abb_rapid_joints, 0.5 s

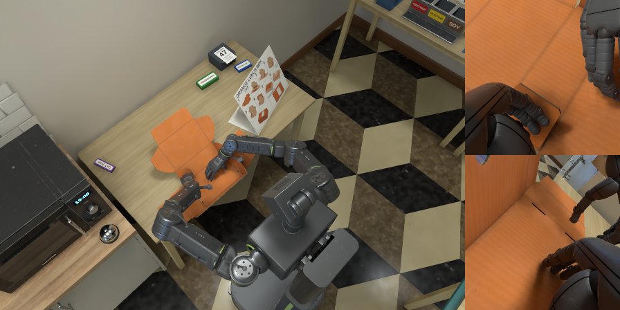R joints 49 30 -60 73 86 -62 -58, 541 -94 793, 1 2 -100, 10 99 2, 81, tips 13 -7 103, 18 89 104, 3 90 105, -11 90 102, -24 88 86. L joints 96 18 -136 90 32 -29 97, 577 41 825, 8 -4 -100, -91 41 -8, 40, tips 13 -13 105, 18 -66 105, 3 -66 105, -11 -66 102, -23 -68 92. Torso joints 720. Base. Camera -106 399 2437, 36 -33 -87, -70 -71 -2
T_ROB_R: MoveAbsJ [48.8,29.5,-59.5,72.7,86.1,-62.3,-58.4], vmax, fine, tool0;
T_ROB_R: g_MoveTo 80.6;
T_ROB_R: Set_thumb [13.3,-6.9,103.1];
T_ROB_R: Set_index [18.1,88.8,104.4];
T_ROB_R: Set_middle [3.3,90.1,105.1];
T_ROB_R: Set_ring [-10.9,90.3,102.5];
T_ROB_R: Set_little [-23.6,87.7,85.8];
T_ROB_L: MoveAbsJ [96.0,17.8,-135.5,89.9,32.0,-29.4,96.9], vmax, fine, tool0;
T_ROB_L: g_MoveTo 39.9;
T_ROB_L: Set_thumb [12.8,-13.1,104.5];
T_ROB_L: Set_index [18.0,-65.7,105.1];
T_ROB_L: Set_middle [3.4,-65.6,105.1];
T_ROB_L: Set_ring [-10.8,-65.8,102.3];
T_ROB_L: Set_little [-23.2,-67.7,91.9];
Set_torso [719.8];
Set_base [0.0,0.0,0.0];

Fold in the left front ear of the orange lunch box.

T_ROB_R: MoveAbsJ [48.8,28.9,-60.2,71.4,85.4,-62.3,-58.4], vmax, fine, tool0;
T_ROB_R: Set_thumb [11.4,-5.9,103.2];
T_ROB_R: Set_index [18.0,88.6,104.6];
T_ROB_R: Set_middle [2.1,89.9,106.2];
T_ROB_R: Set_ring [-10.9,90.4,102.5];
T_ROB_R: Set_little [-23.5,87.8,85.8];
T_ROB_L: MoveAbsJ [86.1,48.2,-124.4,104.5,9.4,-20.6,82.6], vmax, fine, tool0;
T_ROB_L: g_MoveTo 53.1;
T_ROB_L: Set_thumb [12.8,-4.1,104.5];
T_ROB_L: Set_index [18.1,-73.8,105.1];
T_ROB_L: Set_middle [3.4,-74.6,105.1];
T_ROB_L: Set_ring [-10.8,-74.8,102.3];
T_ROB_L: Set_little [-22.2,-73.7,91.9];
